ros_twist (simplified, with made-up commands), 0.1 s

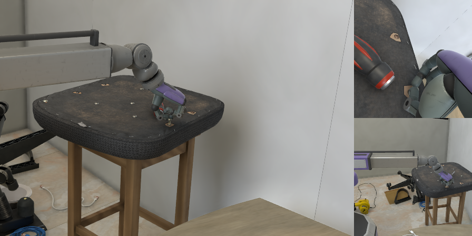R 554 734 207, -3 4 -100, 82 57 0, 0, tips 18 40 102, 20 56 102, 7 33 78, -8 30 71, -17 31 63. Camera 963 -713 783, -24 91 -35, 96 28 7

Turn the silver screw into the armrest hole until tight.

twist: {linear: {x: -0.002, y: 0.004, z: -0.002}, angular: {x: 0.44, y: 0.04, z: -2.09}}
gripper: {position: 0.000}
thumb: {thumb_x: 0.000, thumb_y: 0.000, thumb_z: 0.000}
index: {index_x: 0.000, index_y: 0.000, index_z: 0.000}
middle: {middle_x: 0.000, middle_y: 0.003, middle_z: 0.012}
ring: {ring_x: 0.002, ring_y: 0.003, ring_z: 0.012}
little: {little_x: 0.003, little_y: -0.002, little_z: 0.009}
